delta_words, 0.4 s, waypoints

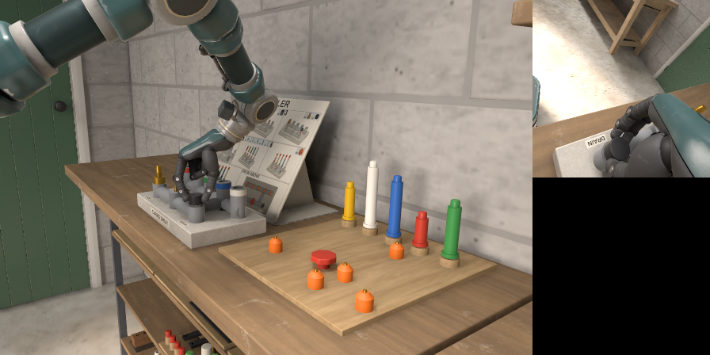R -140 233 844, -7 99 -11, -96 -4 27, 22, tips 14 27 124, 24 64 125, 6 65 125, -10 43 56, -22 42 51. Base. Camera 322, 0 23 97, 100 0 0

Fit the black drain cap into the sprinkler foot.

R right 1 away 2 tipaway 1 open 5t500497500i500503500m500503500r500500500l501499501 B500500500
